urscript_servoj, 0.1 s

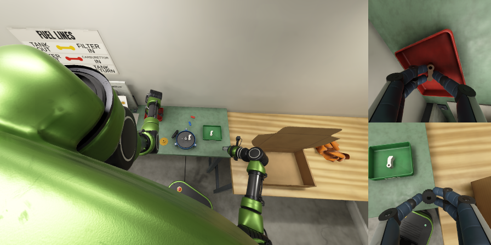R joints -12 -3 90 45 -77 57, 494 -44 74, 43 18 -88, 46 -89 4, 18, tips 0 -21 145, 12 15 146, -12 14 146. L joints 36 14 65 -23 -92 -26, 449 546 25, 28 25 -93, -96 -1 -29, 8, tips 0 14 145, 12 -12 146, -12 -12 147. Torso joints 817. Base. Head 33 61. Camera 87 37 954, 40 26 -88, 55 -83 0
servoj([-0.2079, -0.0576, 1.5704, 0.7803, -1.3434, 0.9963]) # right
rq_move(218) # right
set_thumb([0.000, -0.021, 0.145]) # right
set_index([0.012, 0.015, 0.146]) # right
set_middle([-0.012, 0.014, 0.146]) # right
servoj([0.6232, 0.2521, 1.1275, -0.3983, -1.6135, -0.4562]) # left
rq_move(238) # left
set_thumb([0.000, 0.014, 0.145]) # left
set_index([0.012, -0.012, 0.146]) # left
set_middle([-0.012, -0.012, 0.147]) # left
set_torso([0.817])
set_base([0.000, 0.000, 0.0000])
set_head([0.5844, 1.0728])

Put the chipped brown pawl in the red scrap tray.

rq_move(248) # right
set_thumb([0.000, -0.010, 0.142]) # right
set_index([0.012, 0.005, 0.142]) # right
set_middle([-0.012, 0.006, 0.143]) # right
servoj([0.6232, 0.2528, 1.1267, -0.3988, -1.6138, -0.4565]) # left
rq_move(232) # left
set_thumb([0.000, 0.016, 0.145]) # left
set_index([0.012, -0.014, 0.146]) # left
set_middle([-0.012, -0.014, 0.147]) # left
set_base([0.000, 0.000, 0.0001])
